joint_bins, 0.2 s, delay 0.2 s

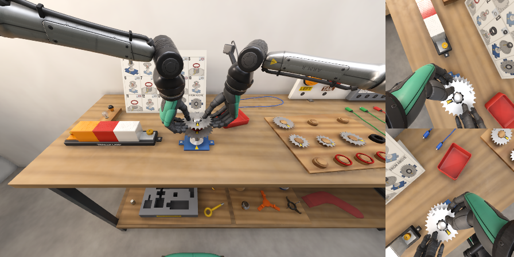R joints 112 43 -93 103 -84 77 -44, 519 -49 1008, 0 74 -67, 33 -63 -70, 3, tips 15 42 123, 21 64 125, 4 56 124, -12 56 122, -28 58 109. L joints 139 27 -120 107 107 -67 173, 502 21 1010, 33 -58 -74, 1 -78 62, 4, tips 16 -43 123, 22 -67 126, 4 -58 126, -12 -57 121, -28 -59 109. Torso joints 219. Base. Head 0 33. Camera 157 0 1276, 75 0 -67, 0 -100 0

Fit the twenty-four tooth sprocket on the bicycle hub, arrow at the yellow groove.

127 128 128 126 128 127 125 0 128 128 128 128 128 128 128 128 128 128 128 128 128 128 128 138 122 116 129 138 139 127 0 128 128 128 128 128 128 128 128 128 128 128 128 128 128 128 128 128 128 128 128 128
